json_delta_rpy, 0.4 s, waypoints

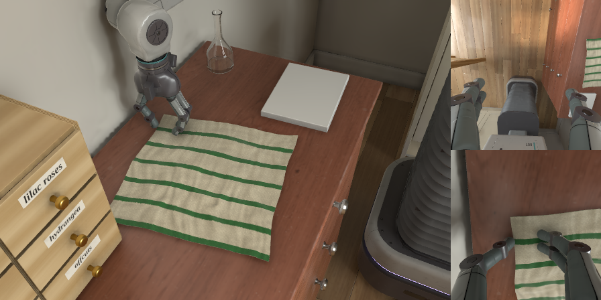R 508 -689 17, 0 0 -100, -19 98 0, 36, tips 0 -27 145, 12 26 146, -12 26 146. L 564 -35 358, 0 0 -100, 0 -100 0, 126, tips 0 75 145, 12 -74 147, -12 -74 147. Camera 1054 -234 634, -61 -35 -71, -45 89 -4

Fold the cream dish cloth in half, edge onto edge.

{"right": {"position": {"x": -0.9, "y": 1.8, "z": -2.0}, "rotation": {"roll": -0.1, "pitch": -0.1, "yaw": -0.8}, "grip": 0.25, "thumb": {"thumb_x": 0.0, "thumb_y": 4.0, "thumb_z": -1.0}, "index": {"index_x": 0.0, "index_y": -3.0, "index_z": -0.5}, "middle": {"middle_x": 0.0, "middle_y": -3.0, "middle_z": -0.4}}, "left": {"position": {"x": 0.1, "y": -0.2, "z": -0.5}}}
